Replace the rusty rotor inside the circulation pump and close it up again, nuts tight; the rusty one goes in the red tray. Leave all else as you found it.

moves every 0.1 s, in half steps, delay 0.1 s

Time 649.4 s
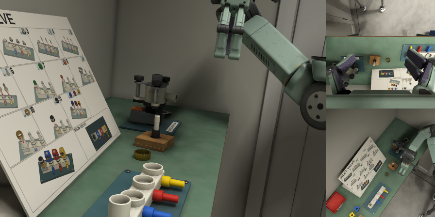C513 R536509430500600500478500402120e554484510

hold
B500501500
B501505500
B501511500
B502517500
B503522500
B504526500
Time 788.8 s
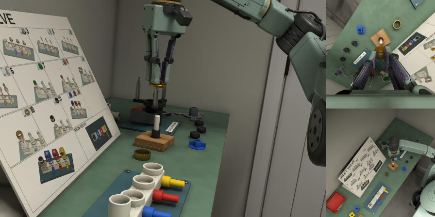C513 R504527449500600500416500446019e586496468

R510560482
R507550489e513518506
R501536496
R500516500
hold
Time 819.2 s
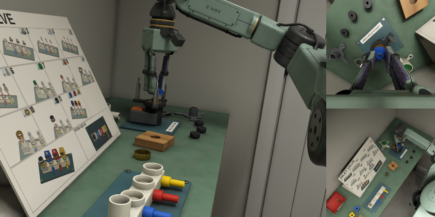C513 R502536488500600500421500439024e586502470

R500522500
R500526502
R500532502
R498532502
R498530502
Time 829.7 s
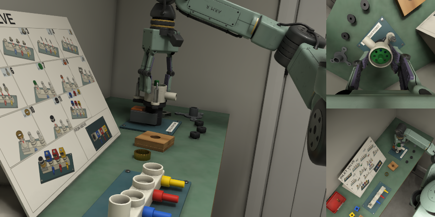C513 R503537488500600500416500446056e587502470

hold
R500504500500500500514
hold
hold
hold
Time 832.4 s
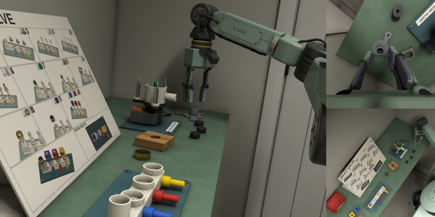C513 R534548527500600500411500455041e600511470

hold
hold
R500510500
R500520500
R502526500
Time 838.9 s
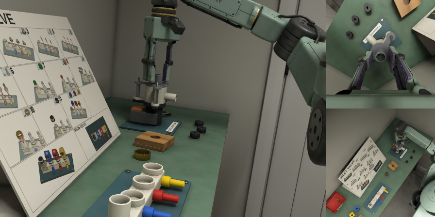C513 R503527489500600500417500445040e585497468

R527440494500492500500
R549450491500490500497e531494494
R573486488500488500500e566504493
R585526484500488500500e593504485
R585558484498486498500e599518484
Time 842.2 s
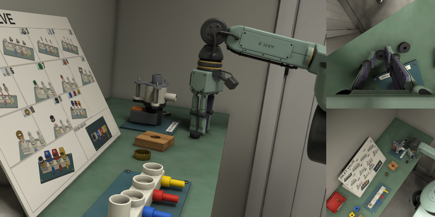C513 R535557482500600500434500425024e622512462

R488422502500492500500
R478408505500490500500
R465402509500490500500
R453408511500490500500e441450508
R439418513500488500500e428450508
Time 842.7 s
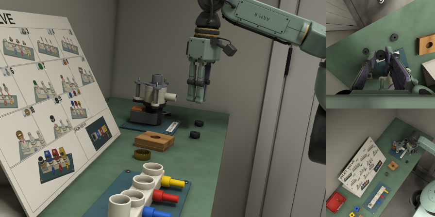C513 R528534484500600499441499420024e612500463

R427428514502488500500
R418442518502490500500e405478517
R408452519502490500500e394496521
R404472520502488500500e397498513
R402488520502488502500e399488502
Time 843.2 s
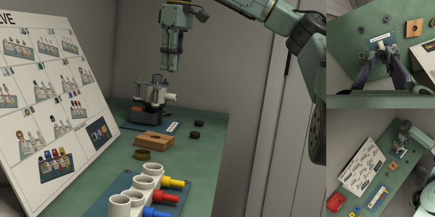C513 R506519488500600499449500414024e586495467

R412508518502490502500e413494500
R428526516502492502500e436508501
R455536510
R479532507500496502500
R494518503
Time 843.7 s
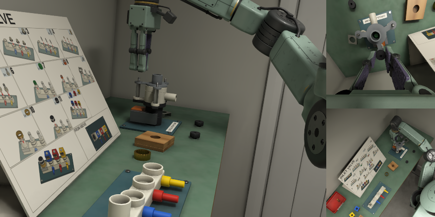C513 R490524491500600500455500411024e571496467

R500508502500500500500
R500502500
hold
hold
R502502500
R502506500
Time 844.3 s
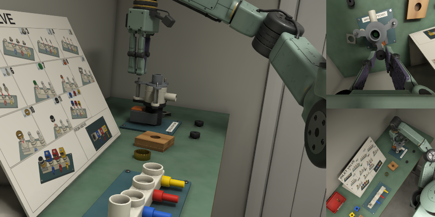C513 R490525491500600500455500411024e571496467

R502510500
R500512500
R500512500
R500510500
R500508500
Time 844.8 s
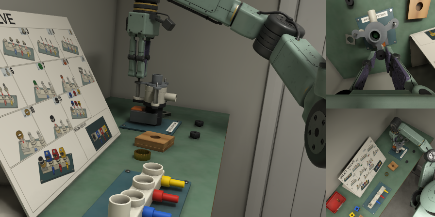C513 R491528491500600500455500411024e572498468

R500506500
hold
hold
R500502500500542500500
R500502498500586500500
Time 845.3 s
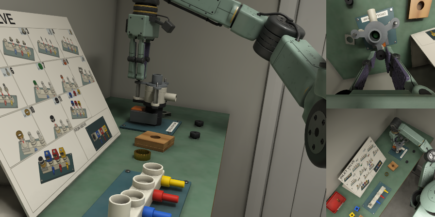C513 R490528491500600500446500416024e572498468

R498502500500606500500
R498502500500602500500
R500502500500580500500
R500502500500554500500
R500502500500538500500
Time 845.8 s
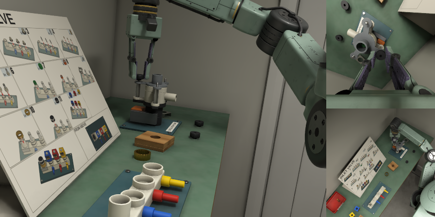C513 R490528491500600500402500478024e573494467

R500502500500534500500
R500502500500534500500
R500502500500540500500
R500502500500564500500e502498500
R500502500500590500500e500500502
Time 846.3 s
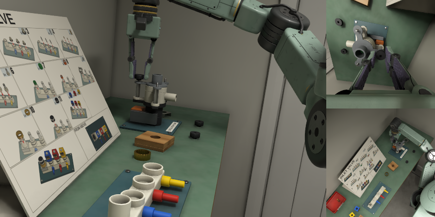C513 R490528491500600500402500518024e573493466

R500502500500604500500
R500502500500606500500e500504502
R500502500500608500500
R500502500500610500500
R500502500500608500500e500506502
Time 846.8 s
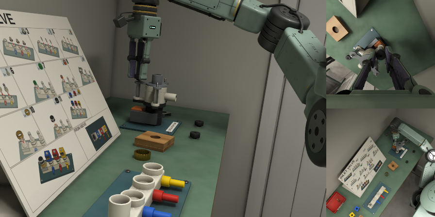C513 R490528491500600500460500592024e574491466

R500502500500602500500
R500502500500578500500
R500502500500552500500
R502502500500538500500
R502502500500536500500e500502502
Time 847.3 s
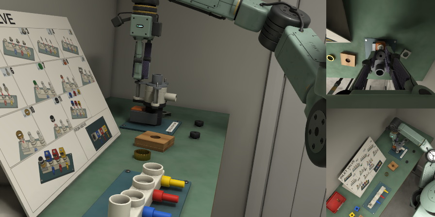C513 R490528491500600500523500597024e574491465

R500502500500536500500e499512506
R500502500500540500500e497516508
R502502500500564500500
R502502500500576500510
R502502500500514500508
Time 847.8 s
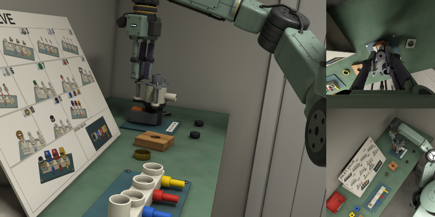C513 R490528491500600500566500575025e574492466

R500502500500438500500
R500500500500394500500
R500498498500386498500
R500500500500386500500
R498500500500386500500
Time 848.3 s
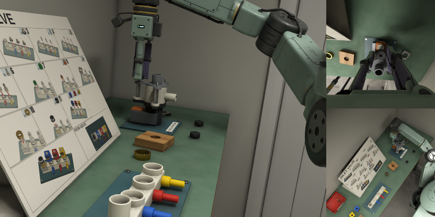C513 R490529491500600500491500600032e573496468

R500500500500386500500
R500500500500386500500
R500500500500388500500
R500500500500386500500e500496498
R500500500502388500500
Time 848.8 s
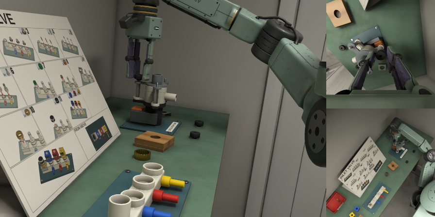C513 R490529491499600499409500542032e572500469

R500498500502388500500
R500500500500388500500e496498501
R500500500500388498500e501488496
R502498500500386500500
R500500500500402500489
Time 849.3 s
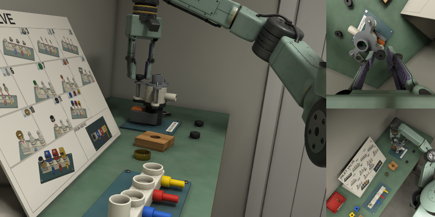C513 R490528491500600500417500444032e572499469

R500502502500478500500
R498500500500562500500
R500500500500604500500
R500500498500614500500
R500500498500612500500
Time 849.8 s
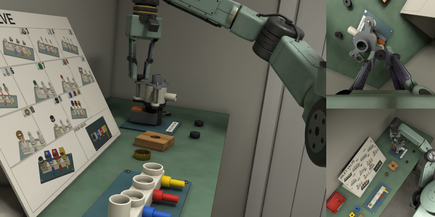C513 R490529491500600500401500484025e572498468

R500500500500614500496
R500500500500614500500
R500500500500614500500e504474487
R500500500500614500500
R500500500500616500500e502496498
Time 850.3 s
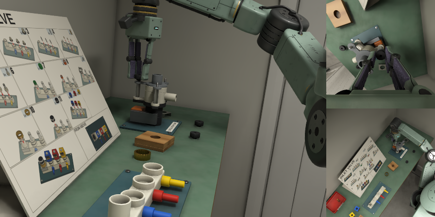C513 R490529491500600500436500577024e574492466

R500500500500614500500
R500500500500612500500e498504502
R500500500500614500500e498506502
R500500500500610500500
R500500500500582500500
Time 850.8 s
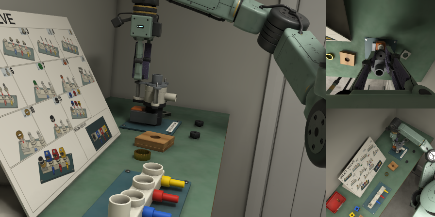C513 R490529491500600500532500595024e573492466

R500500500500556500500
R500500500500540500500e501506504
R500498500500538500500e497518508
R500498500500538500500
R500498500500526500510
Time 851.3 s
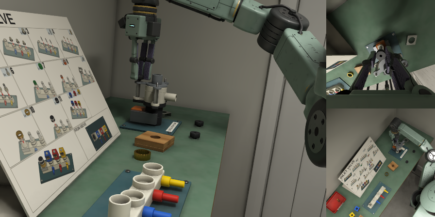C513 R490529491500600500569500573024e573493466

R500498500500476500508
R500500500500420500500
R500502500500392500500
R500502500500386500500
R500500500500388500500
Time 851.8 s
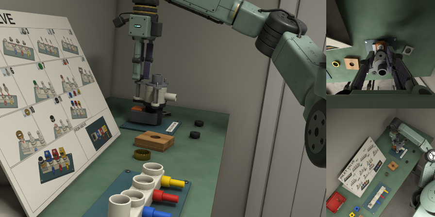C513 R490529491500600500512500599032e573497468

R500500500500386500500
R500500500500386500500
R500500500500386500500e498504502
R500502500500386500500e500494498
R500500500500386500500
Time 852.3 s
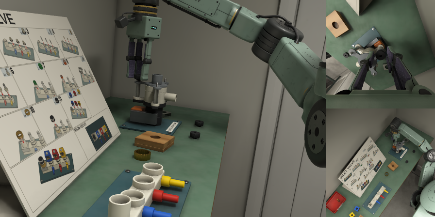C513 R490529491500600500420500560032e572499469

R500500500500388500500
R500500500500386500500e500496500
R500500500502388500500
R500498500502386500500
R500502500500386500500
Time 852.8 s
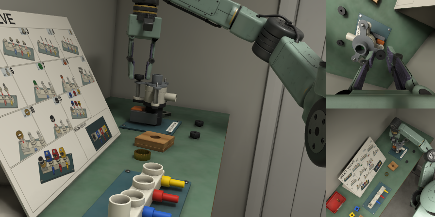C513 R490528491500600500407500463032e572500469

R500502500500392500500
R500500500500430500500
hold
hold
hold
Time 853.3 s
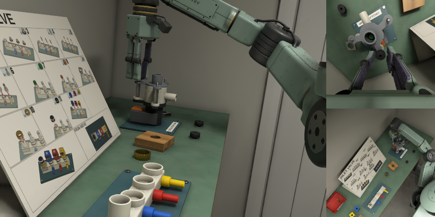C513 R490529491500600500438500422032e571502470

R500500500500546500489
R500500500500592500500e505480493
R500500500500612500500
R500500500500614500500
R500498498500614500500
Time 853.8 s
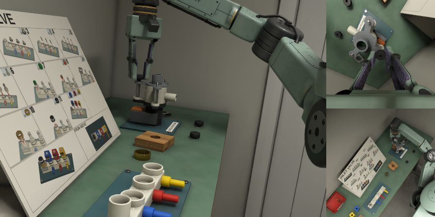C513 R490529491500600500401500483025e572498468

R500498498500610500500
R500498500500582500496
R500498500500556500500
R500498500500540500500
R500498498500536500500
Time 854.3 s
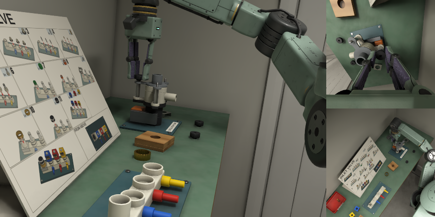C513 R490529491500600500414500550024e573495467

R500498498500536500500
R500498498500542500500
R500498500500568500500
R500498500500596502500
R500498500500610502500e500496500
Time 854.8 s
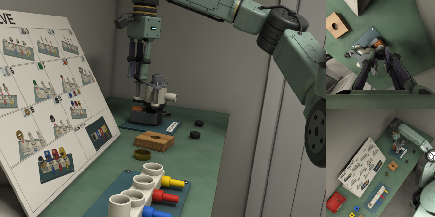C513 R490529491500600500453500588024e574493466

R500498500500614500500
R500498500500614500500e500496498
R500498500500612500500e498506502
R500498500500612500500
R500498500500600500510
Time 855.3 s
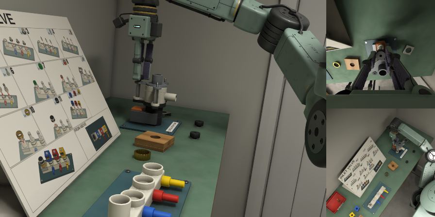C513 R490529491500600500552500586024e573493466

R500498500500524500508
R500500500500438500500
R500502500500394500500
R500502500500386500500
R500500500500386500500
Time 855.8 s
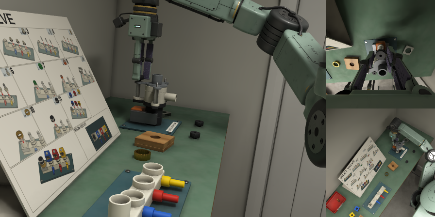C513 R490529491500600500511500599032e573495467

R500500500500388500500
R500500500500384500500
R500500500500386500500
R500500500500386500500
R500500500500384500500e500498500
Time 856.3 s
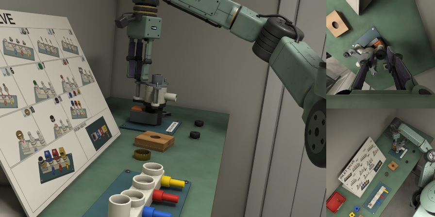C513 R490529491499600500421500561032e572500469

R500502500502386500500
R500500500502388500500
R500500500500388500500e496506503
R500500500500384498500e499490496
R500500500500386500500
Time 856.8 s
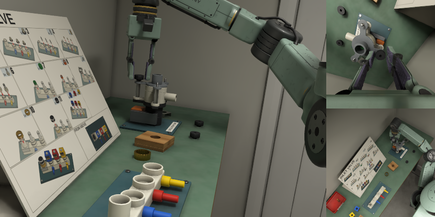C513 R490529491500600500408500462032e572500469

R500500500500402500489
R500500500500480500500
R500500500500562500500
R500500500500604500500e507478491
R500500498500612500500
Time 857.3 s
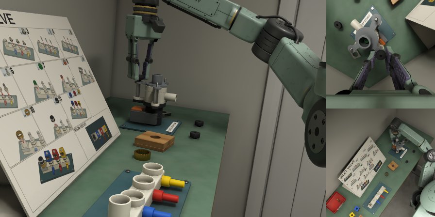C513 R490529491500600500407500464025e572498468

R500500498500614500500
R500500500500616500496
R500500500500612500500
R500500500500614500500
R500500500500612500500e501490496
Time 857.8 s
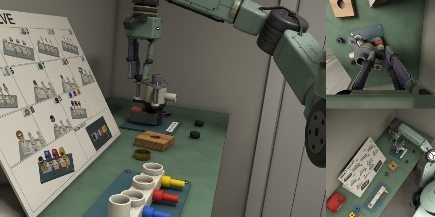C513 R490529491500600500421500561024e573493466

R500500500500616500500e500500500
R500500500500614500500
R500500500500612500500e500504502
R500500500500614500500
R500500500500614500500
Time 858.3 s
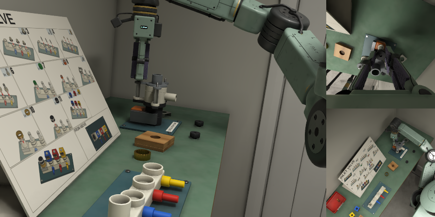C513 R490529491500600500513500599024e573493466

R500500500500614500500e500500500
R500500500500604500510e501510504
R500500500500552500508
R500500500500498500500
R500500500500468500500
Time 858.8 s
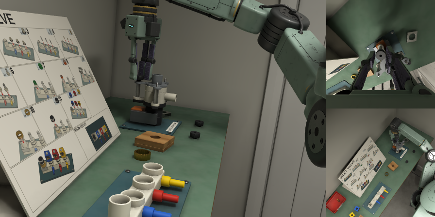C513 R490529491500600500568500573033e573493466

R500500500500462500500
R500500500500460500500
R500500500500456500500
R500500500500432500500
R500500500500404500500
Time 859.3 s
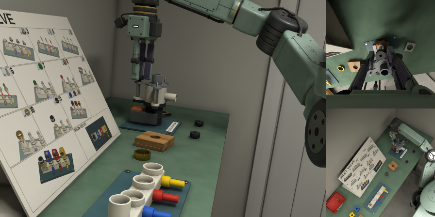C513 R490529491500600500531500595032e573495467

R500500500500390500500
R500500500500388500500
R500500498500388500500
R498500500500386500500
R498500500500386500500e500496498
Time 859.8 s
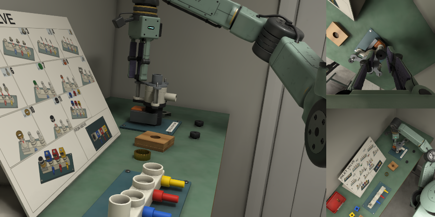C513 R490529491500600500435500576033e572500469

R500500500500386500500
R502500500500386500500
R500502500500384500500e500500500
R500502502500384500500e502492498
R502498500500386500500
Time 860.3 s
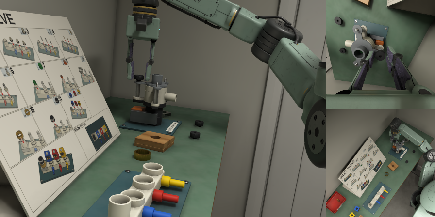C513 R490529491500600500402500481033e572499469

R500500500500388500500
R500500500500402500489
R500500500500480500500
R500500500500562500500
R500500498500606500500
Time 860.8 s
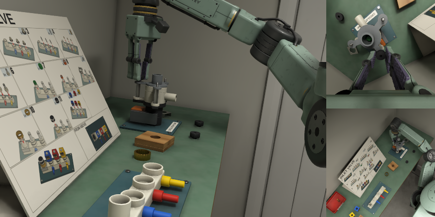C513 R490529491500600500417500445025e572501469

R500500500500616500500
R500500500500614500496
R498500500500614500500
R498500500500616500500e505474489
R500500500500614500500
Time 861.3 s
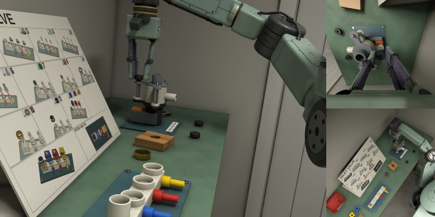C513 R490529491500600500410500544024e573496467

R500500500500614500500
R500500500500608500500
R500500500500584500500e500496498
R500500500500554500500e497510505
R500500500500540500500
